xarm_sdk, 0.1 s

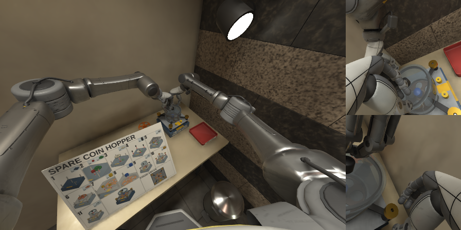R 805 -135 105, 0 1 -100, 44 90 1, 38, tips 14 22 134, 25 77 135, 6 77 135, -11 78 131. L 676 -71 167, 0 0 -100, -68 73 0, 9, tips 16 -37 134, 25 -62 135, 6 -64 135, -11 -64 131. Base. Head -10 44. Camera 135 -11 648, 71 -12 -70, -17 -99 0
right.set_servo_cartesian([804.7, -135.5, 105.2, 179.7, -0.2, 154.1])
right.set_gripper_position(315)
right.move_thumb(14.0, 22.4, 134.0)
right.move_index(25.1, 77.2, 135.2)
right.move_middle(6.5, 77.0, 135.0)
right.move_ring(-11.0, 77.9, 131.2)
left.set_servo_cartesian([675.7, -71.2, 167.4, 180.0, -0.3, -137.0])
left.set_gripper_position(78)
left.move_thumb(16.4, -37.4, 134.0)
left.move_index(24.6, -62.5, 135.3)
left.move_middle(6.3, -63.6, 135.1)
left.move_ring(-11.2, -64.3, 131.4)
base.move(0.0, 0.0, 0.0)
head.move(-9.6, 44.0)

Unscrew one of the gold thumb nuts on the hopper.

right.set_servo_cartesian([777.6, -155.1, 104.0, 179.6, 0.0, 154.1])
right.set_gripper_position(298)
right.move_thumb(14.0, 24.4, 134.0)
right.move_index(25.2, 77.4, 135.1)
right.move_middle(6.3, 78.0, 135.0)
right.move_ring(-11.0, 78.4, 131.2)
left.set_servo_cartesian([675.3, -70.9, 151.7, 179.9, 0.1, -136.8])
left.set_gripper_position(0)
left.move_thumb(17.4, -48.4, 131.0)
left.move_index(23.6, -58.5, 133.3)
left.move_middle(6.3, -60.6, 134.1)
left.move_ring(-11.2, -63.6, 131.4)
base.move(0.1, 0.2, 0.1)
head.move(-9.7, 44.1)
